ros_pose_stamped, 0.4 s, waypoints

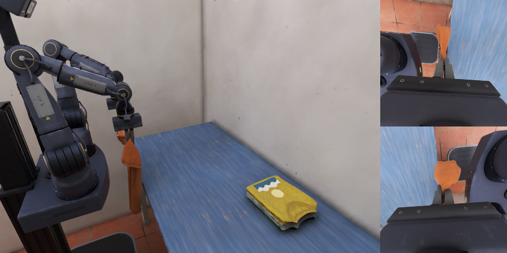R 294 -110 283, 0 0 -100, -100 -1 0, 4. L 293 184 284, 0 9 -100, 100 1 0, 2. Base. Camera 210 -984 731, 35 84 -42, 92 -40 -4
right_pose: {position: {x: 0.2942, y: -0.1100, z: 0.2831}, orientation: {x: -0.709, y: 0.705, z: 0.000, w: 0.001}}
right_gripper: {position: 0.0043}
left_pose: {position: {x: 0.2927, y: 0.1845, z: 0.2837}, orientation: {x: -0.704, y: -0.709, z: -0.030, w: 0.033}}
left_gripper: {position: 0.0025}
base: {forward: 0.0000, left: 0.0000, turn_left: 0.000}

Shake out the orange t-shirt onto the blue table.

right_pose: {position: {x: 0.2967, y: -0.1107, z: 0.2824}, orientation: {x: -0.709, y: 0.705, z: 0.000, w: 0.001}}
right_gripper: {position: 0.0063}
left_pose: {position: {x: 0.2949, y: 0.1848, z: 0.2827}, orientation: {x: -0.704, y: -0.709, z: -0.029, w: 0.033}}
left_gripper: {position: 0.0000}
base: {forward: 0.0002, left: 0.0000, turn_left: 0.000}
